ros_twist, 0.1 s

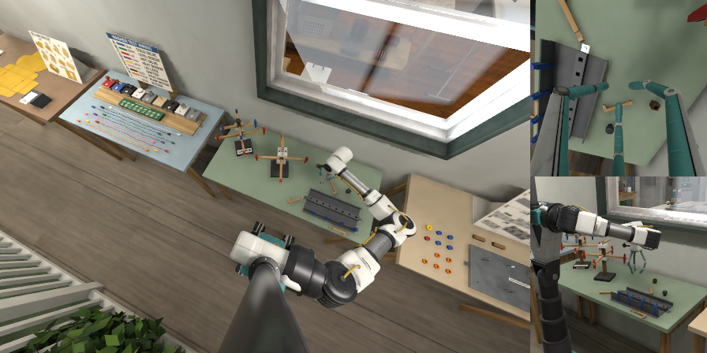R 568 -159 126, 0 1 -100, 98 -20 -1, 44, tips 0 -28 199, 25 15 200, -24 15 199. Base. Camera 38 15 1179, 35 15 -92, 39 -92 0

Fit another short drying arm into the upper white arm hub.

twist: {linear: {x: 0.025, y: -0.207, z: -0.147}, angular: {x: -0.01, y: -0.01, z: -1.16}}
gripper: {position: 0.044}
thumb: {thumb_x: 0.000, thumb_y: 0.000, thumb_z: 0.000}
index: {index_x: 0.000, index_y: 0.000, index_z: 0.000}
middle: {middle_x: 0.000, middle_y: 0.000, middle_z: 0.000}
cmd_vel: {linear: {x: 0.000, y: 0.000}, angular: {z: 0.00}}
